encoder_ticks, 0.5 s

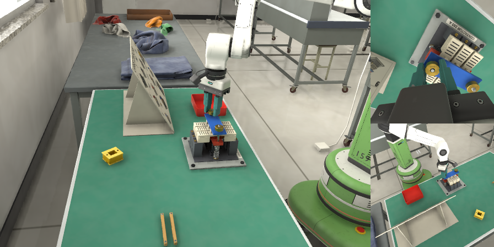R joints 58 96 -121 107 87 -59 -152, 815 -157 139, 0 0 -100, -34 94 0, 28. Torso joints 512. Base. Camera 1409 638 639, -46 -74 -49, -86 50 4
2712,3144,677,3271,3037,1376,322,28,512,0,0,2048

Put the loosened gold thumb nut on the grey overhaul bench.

2717,3134,687,3269,3031,1364,516,35,512,0,0,2048
